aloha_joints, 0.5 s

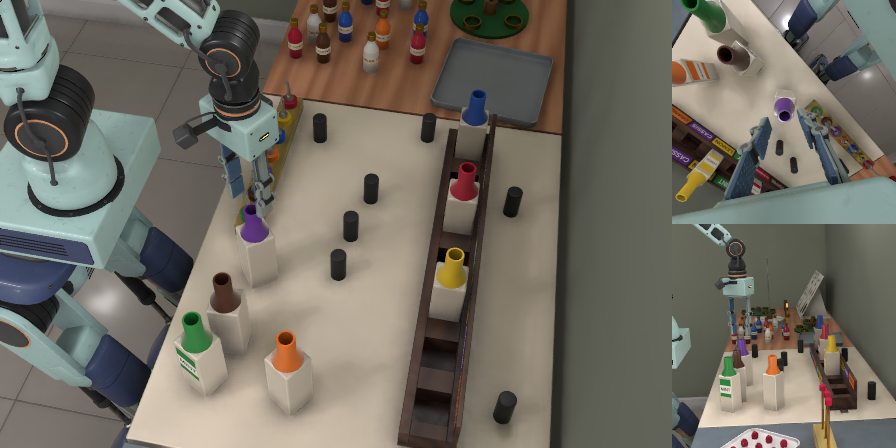R joints -11 -6 -8 137 -1 49 123, 311 11 992, 0 1 -100, -87 50 0, 48. Torso joints 340. Base. Camera 606 -750 1903, -13 62 -77, 98 20 0
[-0.186, -0.109, -0.144, 2.397, -0.012, 0.852, 2.143, 0.35, 0.340, 0.000, 0.000, 0.000]

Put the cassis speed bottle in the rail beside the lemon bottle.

[-0.183, -0.025, -0.144, 2.449, 0.004, 0.718, 2.129, 0.35, 0.340, 0.000, 0.000, 0.000]
